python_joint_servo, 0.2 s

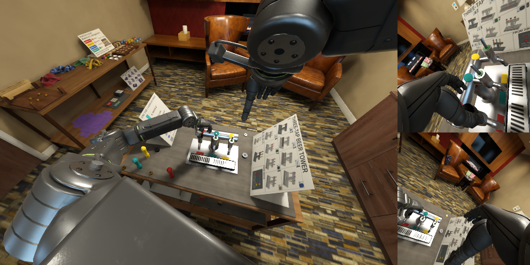R joints 149 9 -111 110 106 -67 94, 406 56 570, 0 0 -100, 100 0 0, 81, tips 13 -10 103, 18 89 104, 3 90 105, -11 90 102, -24 88 86. L joints 30 50 -42 101 47 -57 14, 533 239 211, -1 1 -100, -92 39 1, 56, tips 22 -3 104, 20 -72 106, 5 -72 106, -8 -34 55, -18 -32 50. Torso joints 928. Base. Camera 119 38 773, 56 32 -77, 49 -87 0
right.servo_j([2.607, 0.151, -1.940, 1.922, 1.855, -1.168, 1.640])
right.gripper.move(0.081)
right.move_thumb(0.013, -0.010, 0.103)
right.move_index(0.018, 0.089, 0.104)
right.move_middle(0.003, 0.090, 0.105)
right.move_ring(-0.011, 0.090, 0.102)
right.move_little(-0.024, 0.088, 0.086)
left.servo_j([0.523, 0.872, -0.729, 1.765, 0.826, -0.987, 0.246])
left.gripper.move(0.056)
left.move_thumb(0.022, -0.003, 0.104)
left.move_index(0.020, -0.072, 0.106)
left.move_middle(0.005, -0.072, 0.106)
left.move_ring(-0.008, -0.034, 0.055)
left.move_little(-0.018, -0.032, 0.050)
torso.move(0.928)
base.move(0.000, 0.000, 0.000)

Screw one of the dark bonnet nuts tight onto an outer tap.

right.servo_j([2.605, 0.151, -1.943, 1.920, 1.853, -1.166, 1.637])
left.servo_j([0.539, 0.877, -0.725, 1.714, 0.871, -0.968, 0.190])
left.gripper.move(0.061)
left.move_thumb(0.017, 0.002, 0.103)
left.move_ring(-0.008, -0.034, 0.054)
left.move_little(-0.017, -0.033, 0.049)
base.move(0.000, 0.000, 0.001)
